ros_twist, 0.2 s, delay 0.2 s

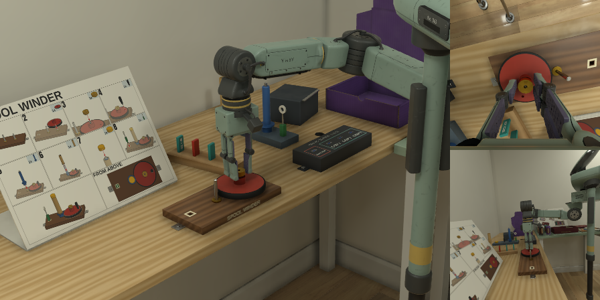R 411 451 73, -1 0 -100, -39 92 0, 32. Base. Camera -1115 682 796, 91 -12 -40, -15 -99 -5

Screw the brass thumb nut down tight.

twist: {linear: {x: 0.000, y: 0.000, z: 0.000}, angular: {x: 0.00, y: 0.00, z: 0.00}}
gripper: {position: 0.017}
cmd_vel: {linear: {x: 0.000, y: 0.000}, angular: {z: 0.00}}
